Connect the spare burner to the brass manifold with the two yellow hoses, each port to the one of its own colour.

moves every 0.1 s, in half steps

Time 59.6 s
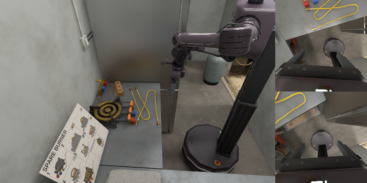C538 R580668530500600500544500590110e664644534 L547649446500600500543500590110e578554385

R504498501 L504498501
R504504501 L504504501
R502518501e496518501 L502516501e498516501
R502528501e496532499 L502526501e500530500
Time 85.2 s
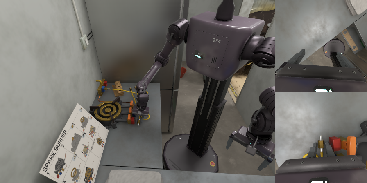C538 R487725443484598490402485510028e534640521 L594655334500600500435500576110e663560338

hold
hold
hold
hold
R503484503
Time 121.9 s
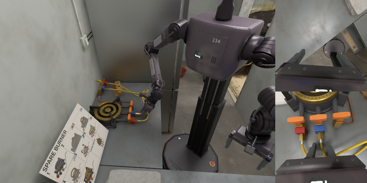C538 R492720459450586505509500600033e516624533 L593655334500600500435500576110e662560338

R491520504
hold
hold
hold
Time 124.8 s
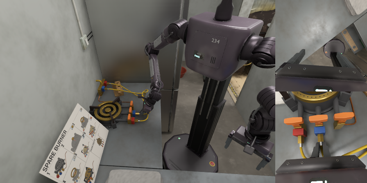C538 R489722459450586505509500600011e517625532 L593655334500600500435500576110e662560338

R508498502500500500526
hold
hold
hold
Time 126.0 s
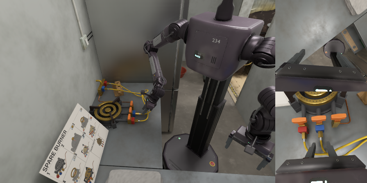C538 R496711459450586505509500600037e514621534 L593655334500600500435500576110e662560338

R532412499
R527418499
R523428500
R516448501
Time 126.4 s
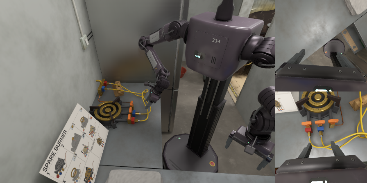C538 R502694458450586505509500600066e505612534 L593655334500600500435500576110e662560338

R512466501
R508484502
R504494501
hold
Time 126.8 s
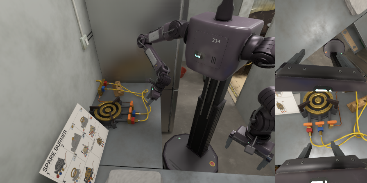C538 R503689458450586505509500600066e503609533 L593655334500600500435500576110e662560338

hold
hold
hold
R501500502
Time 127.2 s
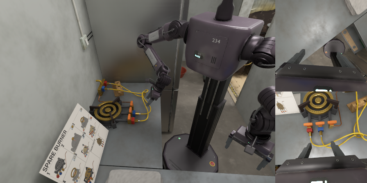C538 R503689458450586505509500600066e503609533 L593655334500600500435500576110e662560338

hold
hold
hold
hold
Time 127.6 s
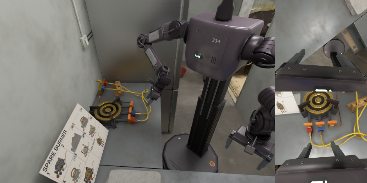C538 R503689458450586505509500600066e503609534 L593655334500600500435500576110e662560338

done
